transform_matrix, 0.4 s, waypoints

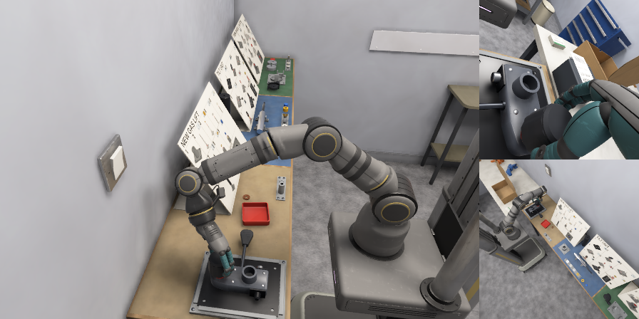R 477 164 99, 0 2 -100, -65 76 1, 60, tips 13 3 104, 20 76 105, 6 76 105. Base. Camera 371 668 807, 9 -79 -61, -99 -12 1
matrix: -0.762 -0.647 0.003 0.477 -0.647 0.762 0.022 0.164 -0.016 0.015 -1.000 0.099; gripper: 0.060; thumb: 0.013 0.003 0.104; index: 0.020 0.076 0.105; middle: 0.006 0.076 0.105
base: 0.000 0.000 0.000

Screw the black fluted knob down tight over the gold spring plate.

matrix: -0.416 -0.909 -0.010 0.476 -0.909 0.415 0.017 0.162 -0.012 0.017 -1.000 0.098; middle: 0.006 0.075 0.105
